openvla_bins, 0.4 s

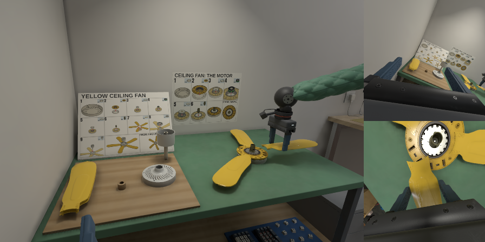R 423 103 873, -2 96 29, -26 -28 92, 72. L -166 142 216, -37 -35 86, 92 -26 28, 110. Base. Camera 416, 3 -96 -29

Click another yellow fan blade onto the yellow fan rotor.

131 136 165 128 128 128 131 128 128 128 128 128 128 255 128 128 128
